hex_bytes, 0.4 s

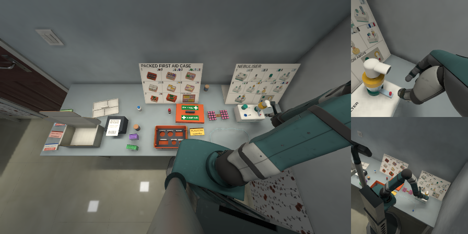R 590 666 307, -2 88 47, 100 0 4, 10, tips 16 29 124, 15 65 125, 6 44 74. Base. Camera 822, 0 92 40, 100 0 0

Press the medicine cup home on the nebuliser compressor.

7EC7EEAB78368447BCFF58038697EE81079F7EE8017FF7DE800800800
